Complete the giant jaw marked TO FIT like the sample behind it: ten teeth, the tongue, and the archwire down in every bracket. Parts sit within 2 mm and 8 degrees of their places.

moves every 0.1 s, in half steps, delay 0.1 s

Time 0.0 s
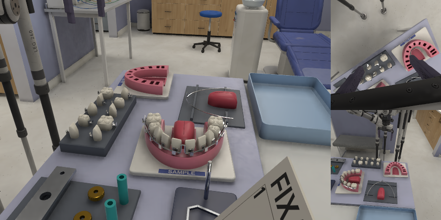C529 R441538455500600500551500586110e388491382

hold
R502504489500498500500
R508512474500496500460
R518522449500492500460
R525532428500488500460
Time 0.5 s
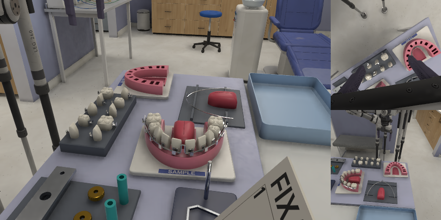C529 R443541450500600500549500587089e386495380

R530540409500486500461
R533544402500486500500
R533546397500484500500e465554481
R533546397498484499500
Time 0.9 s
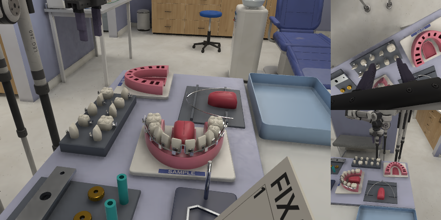C529 R450551428500600501538499593050e379508375

R533548397498484499500
R535550398498484499500
R533558404498484499500
R531564412498484499500
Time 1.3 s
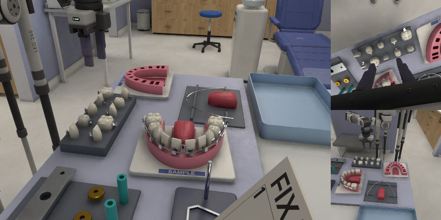C529 R456560410500600501529499596050e375518373

R524572429498484499500
R518578449498486499500
R512572467498488499500
R507556478500492500500
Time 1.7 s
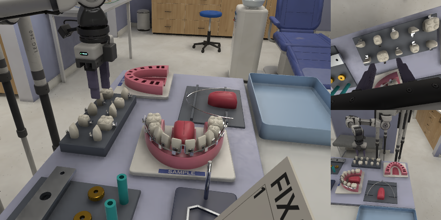C529 R460577397500600500518500598050e374527372

R503532488500496500500
R502514494
hold
hold
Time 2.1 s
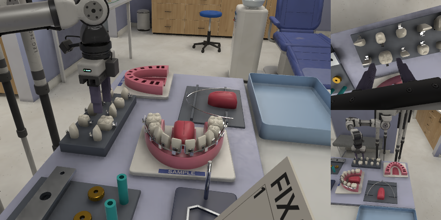C529 R461580396500600500517500599050e373529372

R502502501
R503516499
R501532498
R501548498
R501554498
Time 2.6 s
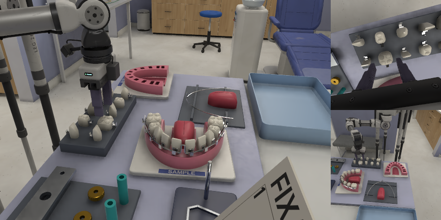C529 R461584396500600500517500599050e374532372

R501548498
R500534500500500500492
R500518500
hold
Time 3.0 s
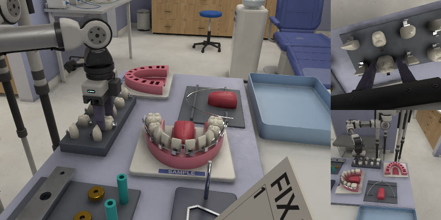C529 R461593396500600500517500599050e374535372

hold
R500500500498500499492
hold
hold
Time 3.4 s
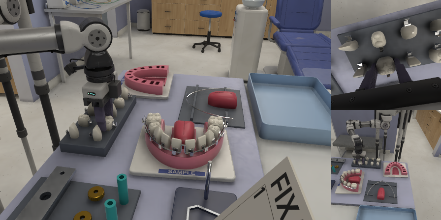C529 R461593396500600500517500599040e373535372

R500500500500500500492
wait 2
R500484500
R500464500500502500500
R500442500500512500500
R500432500502524501500
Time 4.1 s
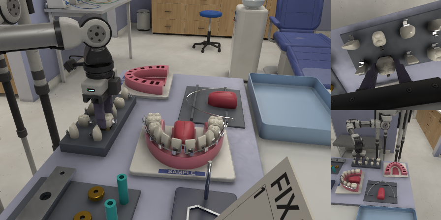C529 R461589396500600500518500598040e373532372

R500426500502532501500
R504428505500538500500
R508432517500540500500
R515440532500540500500
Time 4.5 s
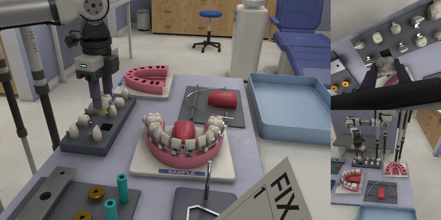C529 R462574396500600500541500591040e375524372

R522456546500538500500
R528472558500538500500
R530486566500540500500
R532494567500540500500
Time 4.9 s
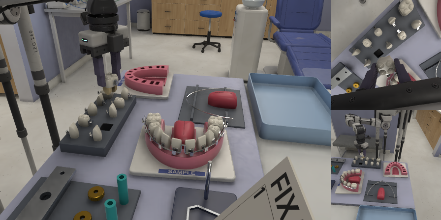C529 R466565407500600500565500576040e384518374

R530498566500540500500e557492512
R530500566500540500500
R532500567500540500500
R532500567500540500500
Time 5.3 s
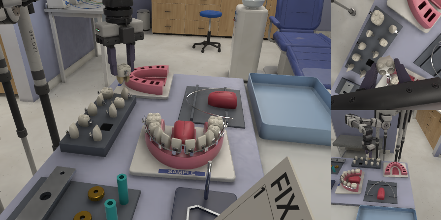C529 R473565421500600500584500555040e396515376

R532500567500540500500
R530502566501540498500
R530502566501540498500
R530502566500538500500
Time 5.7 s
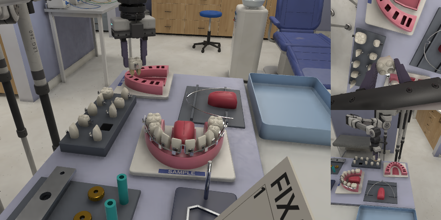C529 R480565436500600500597500525040e408512381

R532502567500538500500
R532504567500540500500
R530508566501540498500
R529512563501538498500
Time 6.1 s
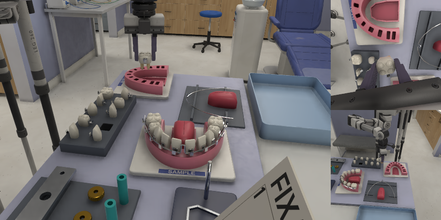C529 R486566450500600500600500497040e420510389

R525514553500532500500
R519512540500526500500
R510508521
hold
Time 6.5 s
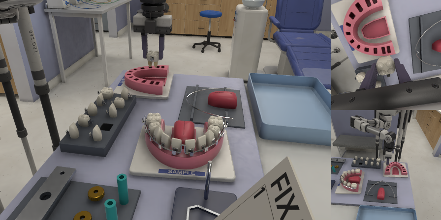C529 R490569459500600500598500479040e427509394

R500500500
hold
R500502500
R500516500497502501500
R500532500494502501500
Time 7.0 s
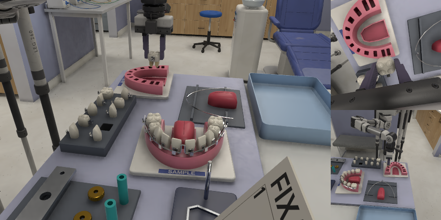C529 R490570459500600500598500479040e427510394

R500550500493500503500
R499558502493500503500
R499556502
R500544500498500499500
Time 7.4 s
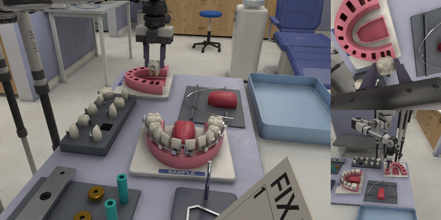C529 R490580459498600495598501478040e430514395

R500534500
R500528500500500500510
R499526502500500500508
R500522500
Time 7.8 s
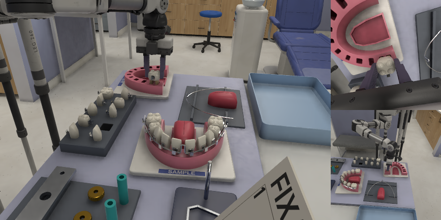C529 R490588459499600495598500478040e431517395

R500514500
hold
hold
hold
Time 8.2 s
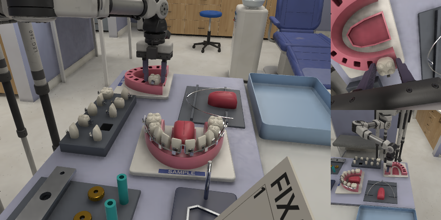C529 R490589459499600495598500478048e431518395

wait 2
R500484500
R500466500502498501500
R498448499503498499500
R494444494503498499495
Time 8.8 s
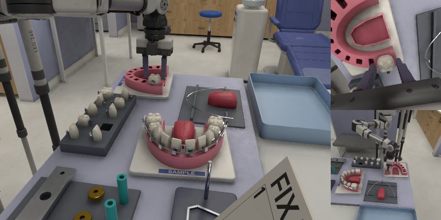C529 R490583459499600496598501479048e430515395

R480454479
R464474461503498499500
R446496441
R433512431503496499500
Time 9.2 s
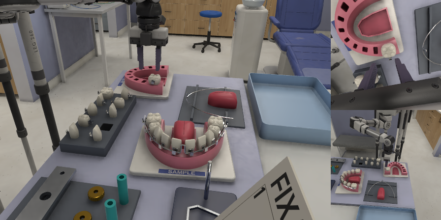C529 R484577452500600498598500481043e420512388

R433522431503496499500
R441524438503496499500
R455520453
R471516468502500501500
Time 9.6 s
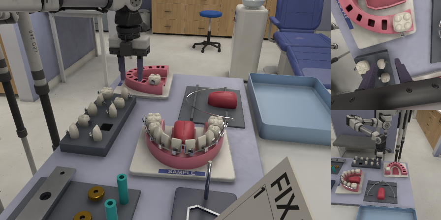C529 R471582439500600499599500483043e403514379

R486510485502500501500
hold
hold
R501500498
R501502498
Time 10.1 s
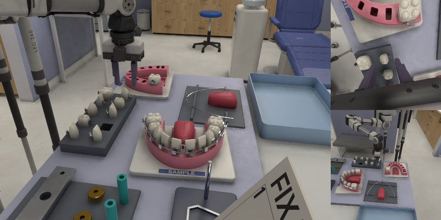C529 R469583437500600500599500483043e401515378

R500512500
R498526503
R498538503
R499542502
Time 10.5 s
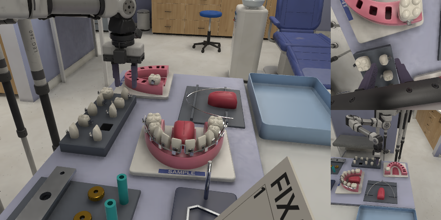C529 R469587437500600500599500483043e401517378

R500536500
R500526500500500500492
R500514500
R500506500
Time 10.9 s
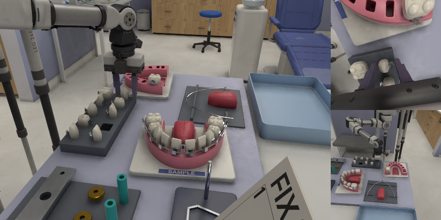C529 R469593437500600500599500483039e402520378

R500502500500500500492
R500500500500500500492
hold
R500500500500500500492
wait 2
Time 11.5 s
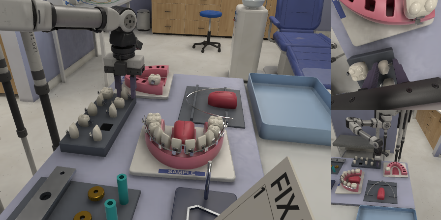C529 R469593437500600500599500483033e402520378

R500484500
R500466500500498500500
R500454500500488500500
R500452500500478500500e494484501
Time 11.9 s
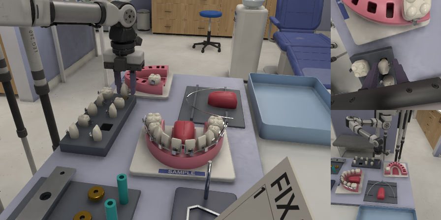C529 R469587437500600500599500489033e402517378

R500452500500470500500e494490498
R501454498500464500500e494490498
R502456501500462500500e497486501
R501458506500462500500e501486503
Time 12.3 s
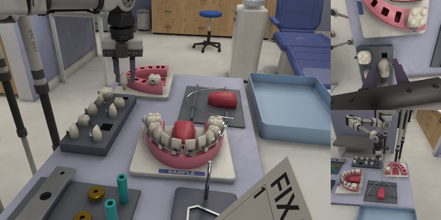C529 R469577437500600500599500514033e401515378

R502460516500462500500e507486504
R503464524500460500500
R505474535500460500500
R506482541500462500500
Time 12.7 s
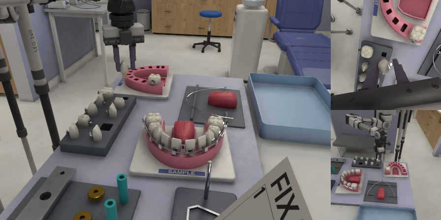C529 R470570443500600500591500541033e404512380

R505490542500462500500
R506492545500462500500
R506496545500462500500
R506498545500462500500
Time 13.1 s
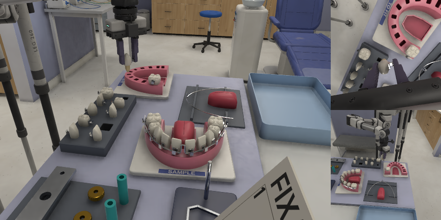C529 R471569452500600500577500564033e411512383

R506500545502460501500
R506500545502460501500
R506502545500462500500
R507500543500462500500
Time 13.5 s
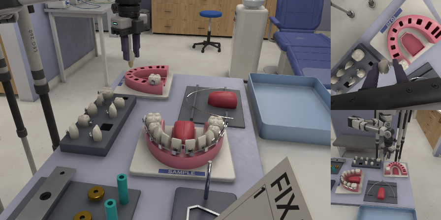C529 R472569462500600500556500583033e419513387

R506500545500462500500
R506500545500462500500
R506502545500462500500
R507502543500460500500
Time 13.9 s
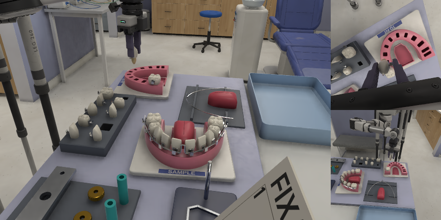C529 R474569471500600500531500595033e426514392

R506502545500460500500
R506502545500462500500
R506502545500462500500
R507502543501462498500
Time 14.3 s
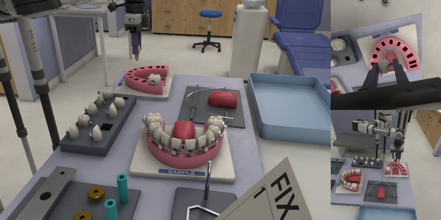C529 R475570479500600500507500600033e434515398

R506504545501462498500
R506506545500462500500
R504506544500460500500
R505508542500462500500
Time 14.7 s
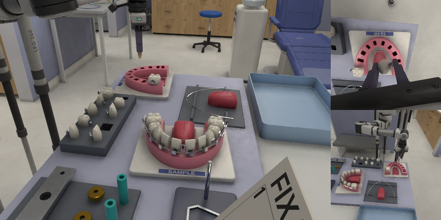C529 R476571488500600500479500598033e440517405

R505510539500464500500
R505510532500470500500
R504506519500482500500
hold
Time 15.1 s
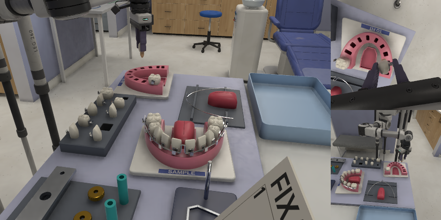C529 R477573495500600500458500591033e444518410

hold
hold
R497514501
R497528501
R498544499
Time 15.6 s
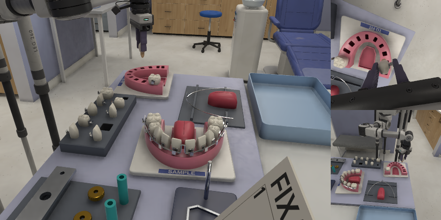C529 R476575495500600500459500591033e444519410

R500548500500498500500
R499544502
R499532502
R500526500
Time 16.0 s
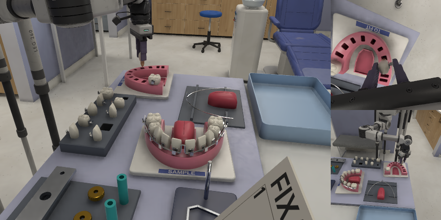C529 R476584495500600499458500591033e445524410

R500524500501500498510
R500524500500500500508
R500520500
R500512500
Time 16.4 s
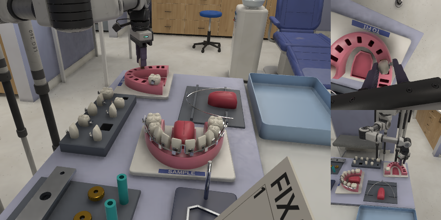C529 R476589495500600499458501591033e445526410

hold
hold
hold
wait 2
R500482500500504500500
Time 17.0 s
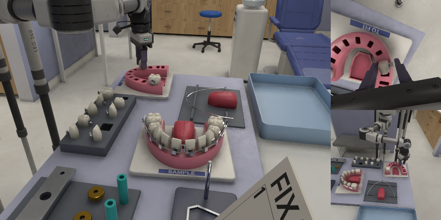C529 R476589495500600499458500591041e445526410

R500462500500510500500
R499442494500514500500
R495434487500518500508
R485442461500520500500
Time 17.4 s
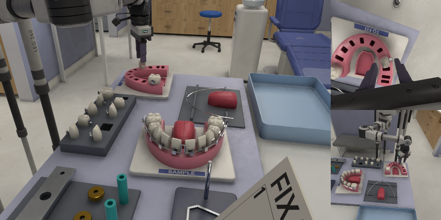C529 R476579494500600500467500594041e444521409

R472464435500522500500
R461486411500524500500e430500421
R456502400502526501500
R455512395502526501500
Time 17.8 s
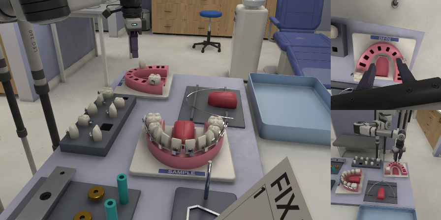C529 R468575474500600501485499599049e430520395

R455514395500528500500
R455514395499528502500
R457516396499526502500
R458522402500524500500
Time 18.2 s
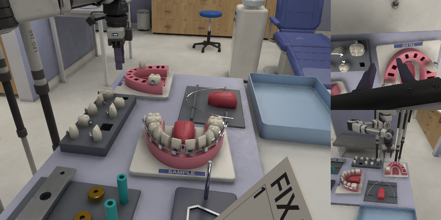C529 R460578455500600500502500600049e408522380

R463524412500524500500
R470522434499518502500
R481520456497512501500
R492512480
